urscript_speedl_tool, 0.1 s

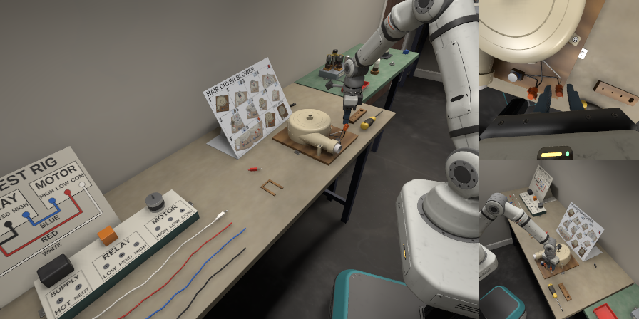R 398 621 964, 0 100 0, 29 0 96, 29. Base. Camera 701, -5 64 77, 100 8 0

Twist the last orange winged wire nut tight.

speedl(in_tool([0.002, 0.000, -0.107, 0.00, 0.00, 0.00]), a=5)
rq_move(187)
set_base([0.000, 0.000, 0.00])
